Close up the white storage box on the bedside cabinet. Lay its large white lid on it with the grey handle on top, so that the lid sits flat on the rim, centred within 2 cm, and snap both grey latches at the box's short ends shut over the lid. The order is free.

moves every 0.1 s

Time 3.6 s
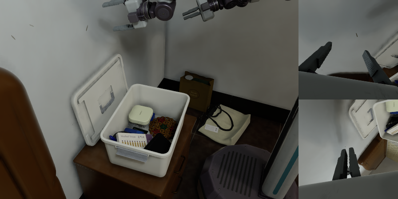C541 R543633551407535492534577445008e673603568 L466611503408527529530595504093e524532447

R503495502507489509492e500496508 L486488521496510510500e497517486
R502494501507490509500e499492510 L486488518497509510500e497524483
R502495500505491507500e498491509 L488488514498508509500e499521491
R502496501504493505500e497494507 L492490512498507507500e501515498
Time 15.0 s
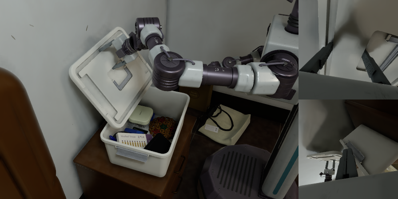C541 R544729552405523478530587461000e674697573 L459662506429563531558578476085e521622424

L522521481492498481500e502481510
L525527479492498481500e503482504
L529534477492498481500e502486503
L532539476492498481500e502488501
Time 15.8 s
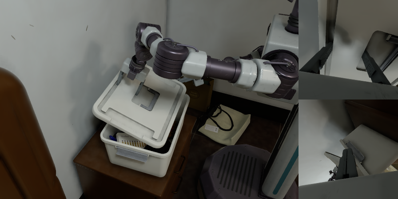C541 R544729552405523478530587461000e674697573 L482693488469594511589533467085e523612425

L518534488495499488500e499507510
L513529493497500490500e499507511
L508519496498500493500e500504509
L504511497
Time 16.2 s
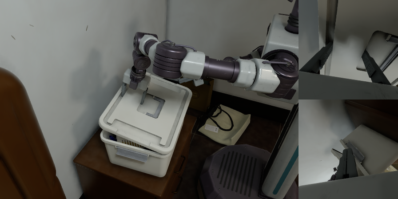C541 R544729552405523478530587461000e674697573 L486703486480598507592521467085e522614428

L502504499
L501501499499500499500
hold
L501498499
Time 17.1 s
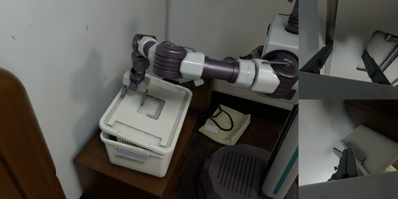C541 R544729552405523478530587461000e674697573 L487707486483598506593518467085e522616430

L501516500499500497500
L499514500499500497500
L498509501499500497500
L497506501
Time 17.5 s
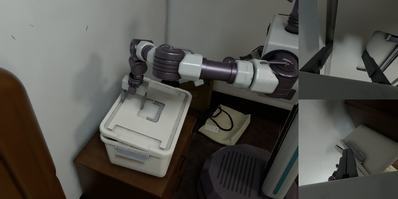C541 R544729552405523478530587461000e674697573 L486713486487599505593514466085e522620433

L496504501499500498500
L496507501499500497500
L497512500498500495500
L498515500498500494500
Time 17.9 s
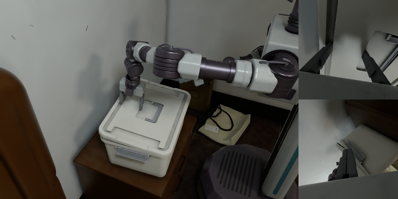C541 R544729552405523478530587461000e674697573 L484716487491600503594509466085e523623439

L499514500498500494500
L500510500499500496500
L500506500499500498500
L500504500500500498500
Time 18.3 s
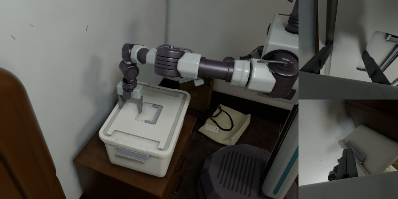C541 R544729552405523478530587461000e674697573 L484721487499600500594501466085e524627446

L500505500
L500505500500500499510
L501504500500500499507
hold
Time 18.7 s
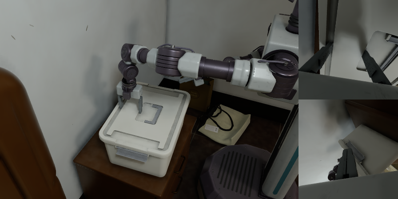C541 R544729552405523478530587461000e673697573 L484721487500600500594500466090e524628448

hold
L501505499
hold
hold
R500498499501498501500 L501498497501500499500
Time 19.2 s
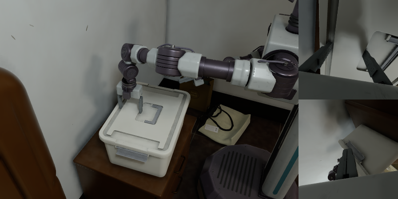C541 R544729552405522478530587461000e673697573 L484721487500600500594500466092e524628448

R499497498502496503500 L501491494502499499494
R499496497503495504500 L501486486506498500500
R500496495503495504500 L502483479510497500486
R501496494504495504500 L502485470514495500500
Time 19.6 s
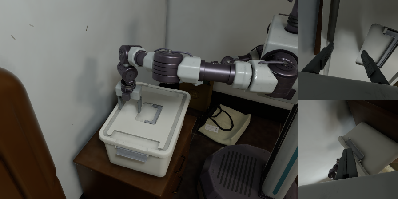C541 R544728551406518472528590466000e672696574 L484716481500600510595503470077e522625435

R500496495504494505500 L502490466517494500485
R499496496504493506500 L502493464519493501500e507506419
R499495495504493506500 L501493463520493501484
R499495495505492506500 L502492462520493500500
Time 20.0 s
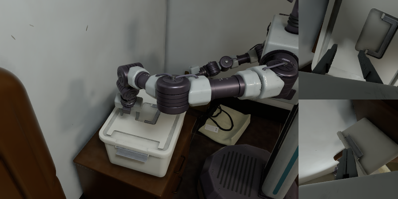C541 R543726549408513464523594474000e670696575 L484713467497594535598510481057e524626401

R499495495505492506500 L502492462519493500485
R499496495505492507500 L501493463519493500500
R500496495505492507500 L500494464520493500485
R500497494505492506500 L501496465520493500500
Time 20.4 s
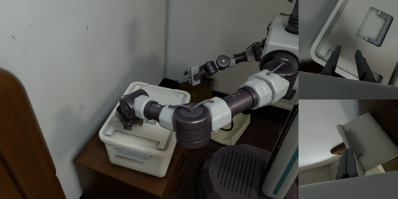C541 R543725547411508454517597484000e667694577 L484711451492581559599514494038e535632375

R499498494505492506500 L502498467519493501487
R498500494504493506500 L502501470519493501500
R497501494504493506500 L502504472520493501490
R497504492504494505500 L502507473520493501500
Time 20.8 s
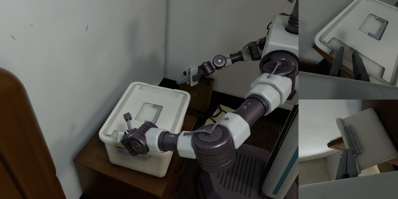C541 R541725545416504446510599491000e662694579 L484712439485562577599514508022e547638360

R496506492503495504500 L502507473520493501490
R495509491503495504500 L502507473519493501500
R494510490503495504500 L502507473519493501491
R493512489503496503500 L502507474520493501500
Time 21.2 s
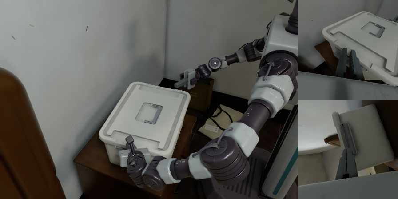C541 R539729540420501440505600496000e655695578 L485715428476539589597511521007e554644354

R492514489502497503500 L503508474520493501490
R493515489501497502500 L504513478518493501500
R493515490501497502500 L506519484517494501500
R494513492502498501500 L509528492516495501500
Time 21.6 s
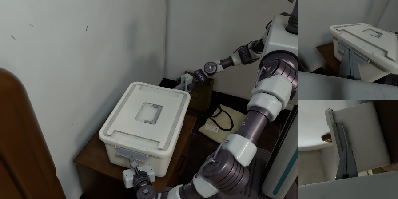C541 R536735537422500437502600498000e648697575 L486720419469519593595506530000e558661357

R494511493501499501500 L512536497514495500500
R496509495501499501500 L513538502511495500500e518569541
R497507495 L512536504509496500500e515558544
R498505496 L509528506507497500500e510541538
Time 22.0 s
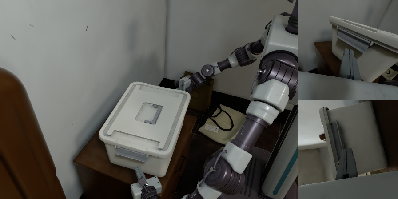C541 R534739534423500436501600500000e643699573 L491737418464503593593500536000e565687371

R498504497500499500500 L506518505505497500500e505525527
L502507503
R500500500 L501502502
hold
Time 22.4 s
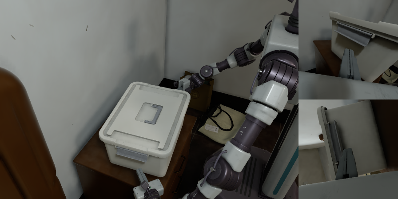C541 R533740533424500435501600500000e641699572 L492740419462500592592499538000e567694378

hold
hold
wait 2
R501500502 L500498502
L499498502
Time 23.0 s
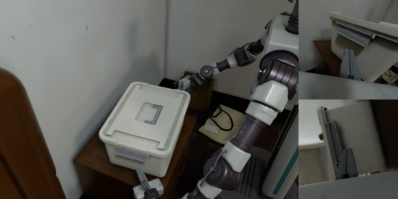C541 R533740533424500435501600500000e641699572 L492740420462500592592499538000e567694378

hold
L501499501
hold
hold
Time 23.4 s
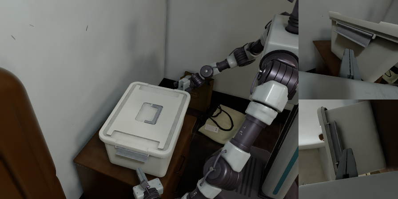C541 R533740533424500435501600500000e641699572 L492740420462500592592499538000e567694378

R497497490500501501500 L503497510
R494495480 L507496520500501501500
R492495474501500501500 L510496524
R493495477 L509495522
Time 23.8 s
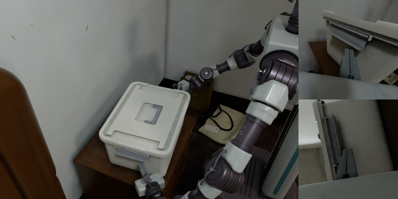C541 R530739526424500435499600501000e641701570 L494739428463500593593500537000e567692375

R496493485 L506492515
R499491495 L503490506
R501492502 L501492498
R503494506 L500493495
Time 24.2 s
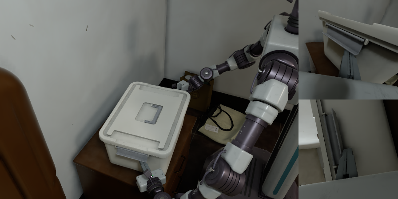C541 R529737523424501435500600501000e641701569 L495737430463500593593500537000e566687371

R504494509 L498493491
R505494510499500501500 L498493490
R505493509 L498492491
R505491509 L498490492
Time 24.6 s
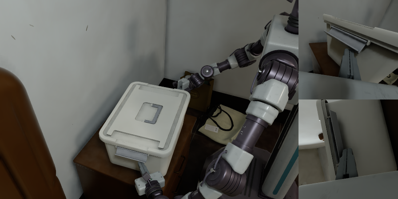C541 R531736528423501436500600501000e642700571 L493735425463500593593500537000e566687371

R504488506 L498488495e497496498
R502487503 L500489497e497494496
R502495502 L501494499e498496497
Le499498499
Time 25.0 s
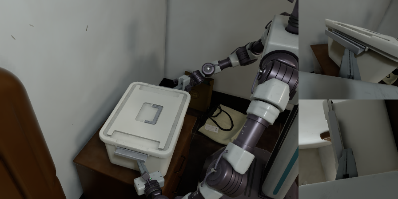C541 R532732529424500436500600500000e644698573 L493732424463500593593500537000e566685369

R501500501
hold
hold
hold
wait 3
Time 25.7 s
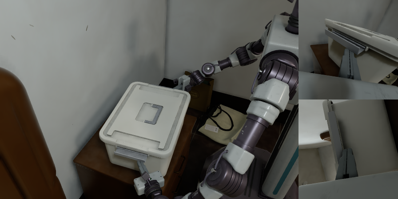C541 R532732529424500436500600500000e644698573 L493732424463500593593500537000e566685369

R501491500 L501490500
R501483500 L501482500
R501478500 L501477500
R501478499 L502479501
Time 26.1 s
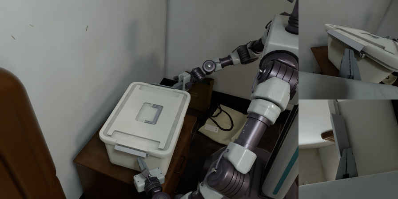C541 R532726529424500436500600500000e646697575 L493726424463500593593500537000e565679364

R500481498 L502482502
R500485496 L503485505
R499491494 L503490507
R498496494 L504495507
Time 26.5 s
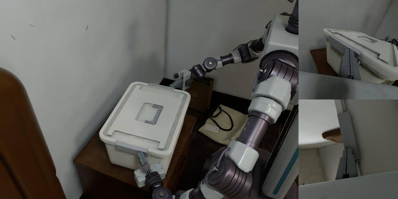C541 R531721528424500436500600500000e647696576 L494721425463500593593500537000e564672359

R498498494 L503498507
R497499492 L504499508500500500500
R497499489 L504499509
R496499489 L505499510
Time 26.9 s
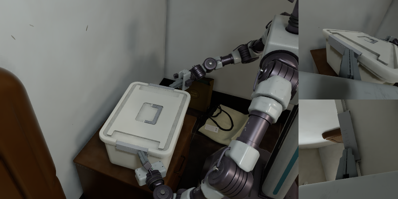C541 R531721527423500436500600501000e647697576 L494721427461500592592501539000e563670358

R497499488 L505499511
hold
hold
R499499493 L503499506
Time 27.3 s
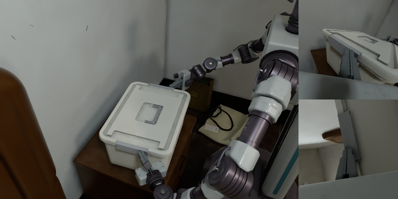C541 R531721527423500436500600501000e647697576 L494721427461501592592501539000e563670358

R501499498499499500505 L502499500501502500510
R506496508 L500496489500501500506
R512492518500499500510 L498492478500501500509e500501501
R516488528500500501508 L497487469
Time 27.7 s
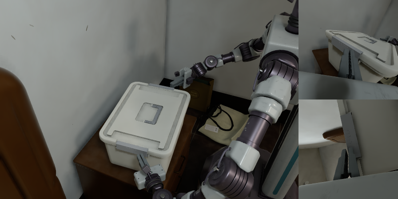C541 R533719530424500436500600500005e649695578 L494719422462500593593500538002e564670358

R518485531500500501533 L498485467500500500536
R518484530 L498483467
R516483526500500500540 L499483470500500500540
R514484523500500500540 L499484474500500500540
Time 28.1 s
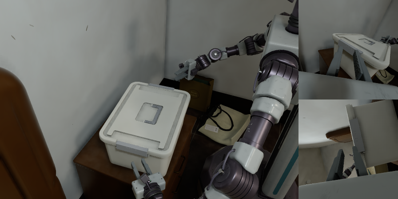C541 R540712543423500436500600500029e656689584 L492712407462501593593500538034e566670356

R513484522500500500540 L499484476500500500540
R513486519500500500540 L498485479501500501540
R511487518500500500540 L499486480501500501540
R508490513500500500540 L500490486500500500540
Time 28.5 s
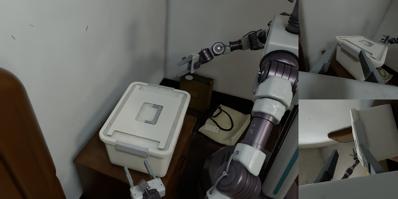C541 R545707551423501436500600501065e661683588 L491707399462500593593500538070e568671356

R506492509500499501540 L500492490500500500538
R504496504499499501534 L500496495
hold
hold
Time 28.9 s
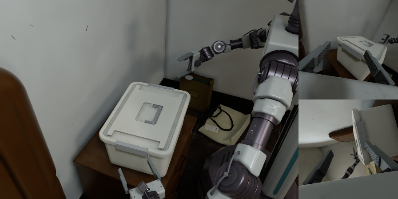C541 R546706552424499435499600500097e662682589 L491706397462500593593500538102e569671355

hold
hold
hold
hold
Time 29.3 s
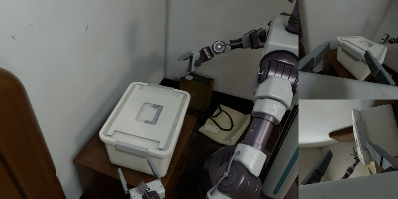C541 R546706552424499435499600500104e662682589 L491706397462500593593500538104e569671355

hold
hold
hold
hold
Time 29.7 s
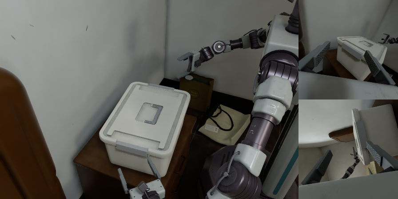C541 R546706552424499435499600500104e662682589 L491706397462500593593500538104e569671355

done
